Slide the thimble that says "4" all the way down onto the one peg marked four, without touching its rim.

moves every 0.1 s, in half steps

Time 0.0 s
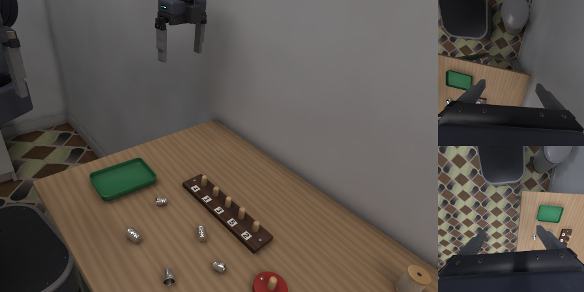C534 R421556344500600500565500576110e347473333 L482564439500600500565500576110e412471448

R497498500 L497498500500500500496
L499502492500494500500
L501506477500484500485
L508516451500466500500
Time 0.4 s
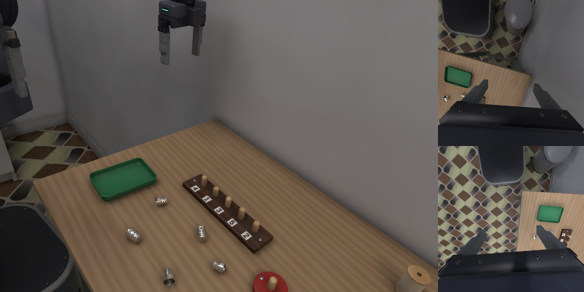C534 R421556344500600500565500576110e347473333 L483565436500600500558500582095e413471447

L514528422500446500485
L517536406500434500500
L518536405500430500489
L517536404500428500500
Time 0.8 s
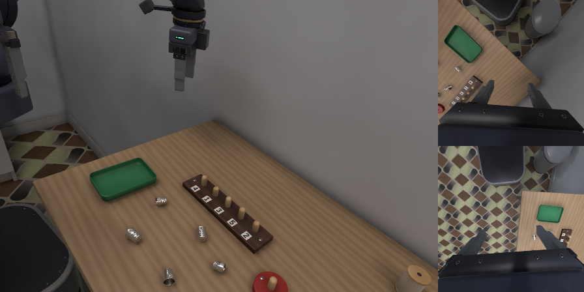C534 R421556344500600500565500576110e347473333 L487573416499600500512500599073e421475438

L517534404500430497489
L518536402500430497500
L518536402498428499489
L518536402500428500500
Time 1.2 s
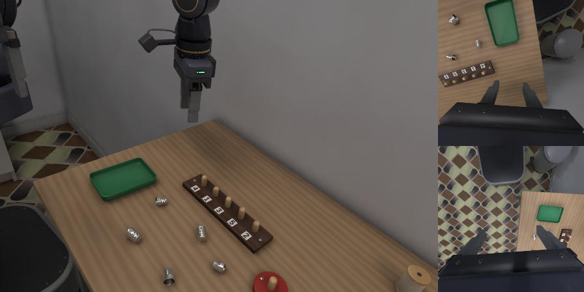C534 R421556344500600500565500576110e347473333 L492582394500600500460500591051e428482422

L517536404500430500489
L518536402498430499500
L518536402498428499496
L518536405498430499500
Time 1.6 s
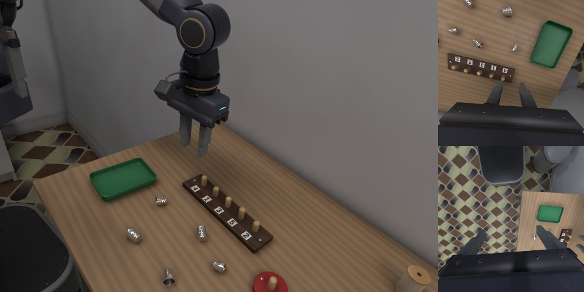C534 R421556344500600500565500576110e347473333 L496590373499600500419499559036e433492405

L518536402498430499500
L518536402500428500500
L519536403500430500500
L518534411500434497500
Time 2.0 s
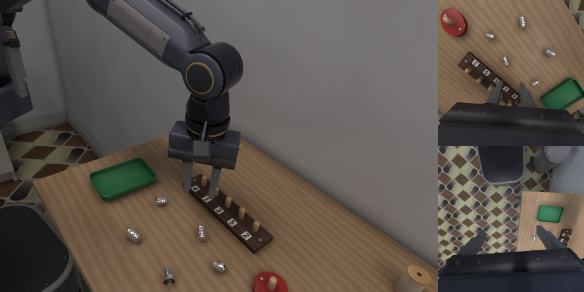C534 R421556344500600500565500576110e347473333 L501598352499600500401499510036e436510389

L515530421500442497500
L511524438498454499500
L507516461498470499500
L504504480498484499500
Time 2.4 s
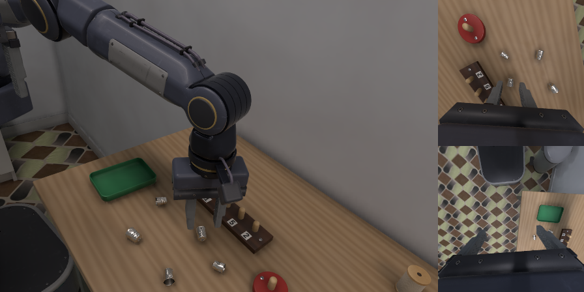C534 R421556344500600500565500576110e347473333 L503603340500600500402500480036e438528383

L500500494
hold
hold
hold
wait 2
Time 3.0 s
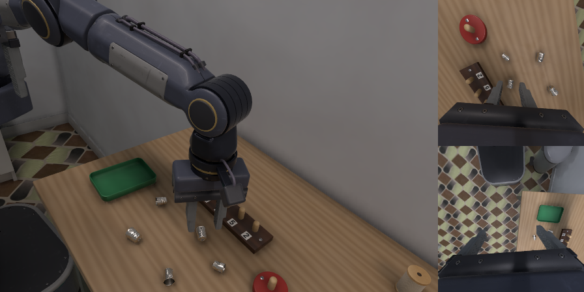C534 R421556344500600500565500576110e347473333 L504603340500600500402500479036e439530383

L496496502
L495496503
hold
hold
